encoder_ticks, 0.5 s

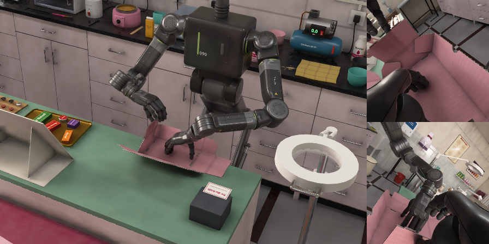R joints 30 23 -15 101 87 -80 -49, 444 -74 950, 7 49 -87, 13 86 50, 51, tips 14 14 124, 21 80 125, 4 81 125, -12 80 121, -28 82 109. L joints 54 28 -63 83 87 -68 -50, 450 45 817, -6 -1 -100, 4 100 -1, 79, tips 15 -1 125, 21 -97 125, 4 -94 124, -13 -97 121, -28 -97 106. Torso joints 306. Camera 1909 685 2005, -77 -34 -54, -43 90 5
2385,2311,1882,3202,3033,1142,1487,51,14,14,124,21,80,125,4,81,125,-12,80,121,-28,82,109,2663,2363,1329,2993,3034,1269,1484,79,15,-1,125,21,-97,125,4,-94,124,-13,-97,121,-28,-97,106,306

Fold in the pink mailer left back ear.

2392,2414,1988,3140,3159,1047,1417,51,15,14,124,21,80,125,4,81,125,-12,80,121,-28,82,109,2656,2363,1326,2984,3034,1271,1477,83,15,1,125,21,-97,125,4,-96,125,-13,-97,121,-27,-97,106,305
